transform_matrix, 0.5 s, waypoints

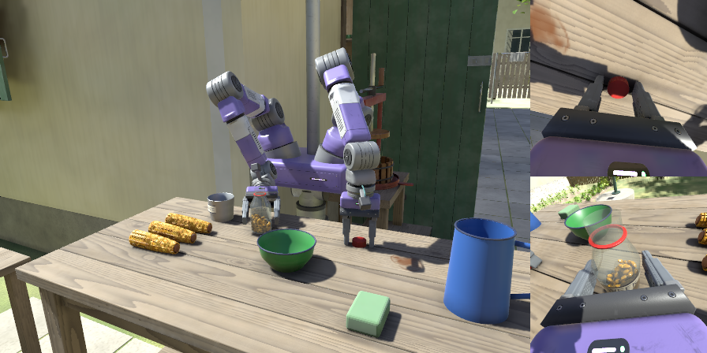R 513 56 844, 85 40 -34, 43 -90 0, 79. L 481 330 815, 0 0 -100, 19 -98 0, 52. Camera 1402 572 1252, -84 -47 -27, -48 88 -4
right matrix: 0.306 0.429 0.850 0.513 0.149 -0.903 0.402 0.056 0.940 0.003 -0.341 0.844; gripper: 0.079
left matrix: 0.981 0.194 0.005 0.481 0.194 -0.981 0.003 0.330 0.005 -0.003 -1.000 0.815; gripper: 0.052

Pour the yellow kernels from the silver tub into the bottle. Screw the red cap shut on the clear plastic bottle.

right matrix: 0.306 0.429 0.850 0.513 0.149 -0.903 0.402 0.056 0.940 0.003 -0.340 0.844; gripper: 0.067
left matrix: 0.981 0.193 0.006 0.481 0.193 -0.981 0.003 0.330 0.006 -0.002 -1.000 0.815; gripper: 0.044
